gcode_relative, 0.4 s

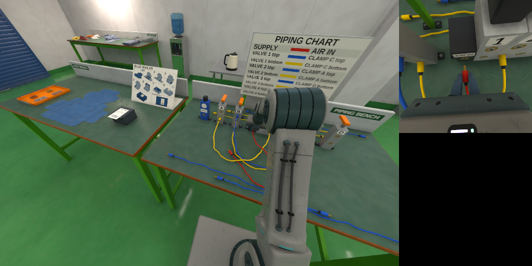R 683 19 63, 42 -4 -91, -9 -100 0, 13. Base. Camera 4 173 607, 70 20 -69, 27 -96 0

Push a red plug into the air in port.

G91 G1 X0.6 Y-0.4 Z-4.0 A0.0 B0.0 C0.0 S0.0
